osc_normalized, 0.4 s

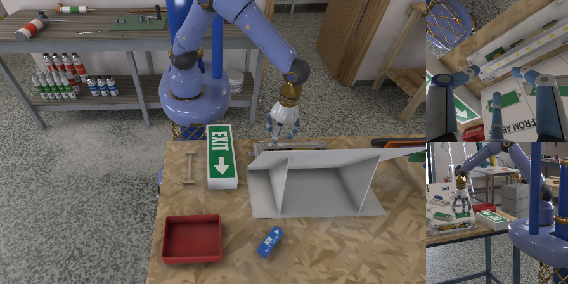R 419 328 107, -1 -1 -100, 89 45 -2, 62, tips 0 -43 147, 32 19 147, -32 19 147. Base. Camera 1011 53 691, -70 5 -71, 7 100 -1

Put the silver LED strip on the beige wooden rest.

[0.006, 0.235, -0.010, -0.009, -0.008, -0.452, 0.19, 0.000, 0.014, -0.001, 0.000, 0.001, 0.000, 0.002, 0.003, 0.000, 0.000, 0.000, 0.000]
